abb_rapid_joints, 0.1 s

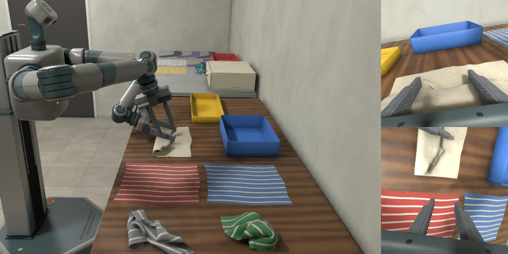R joints 116 55 -109 113 -93 76 -31, 629 -315 141, 35 0 -94, 94 -1 35, 46. L joints 93 -1 -122 113 -161 100 127, 646 -72 29, 94 -2 -34, -2 -100 0, 109. Torso joints 575. Base. Camera 689 -1604 676, 2 93 -37, 100 -1 2
T_ROB_R: MoveAbsJ [115.5,55.1,-108.7,113.4,-93.2,75.6,-31.1], vmax, fine, tool0;
T_ROB_R: g_MoveTo 46.4;
T_ROB_L: MoveAbsJ [92.9,-0.7,-121.8,113.2,-160.6,99.9,127.5], vmax, fine, tool0;
T_ROB_L: g_MoveTo 109.3;
Set_torso [575.1];
Set_base [0.0,0.0,0.0];

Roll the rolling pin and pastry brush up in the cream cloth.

T_ROB_R: MoveAbsJ [115.5,55.0,-108.7,113.4,-93.2,75.6,-31.1], vmax, fine, tool0;
T_ROB_L: MoveAbsJ [92.3,-1.1,-121.9,114.4,-160.9,101.7,128.3], vmax, fine, tool0;
Set_base [-0.1,0.0,0.0];
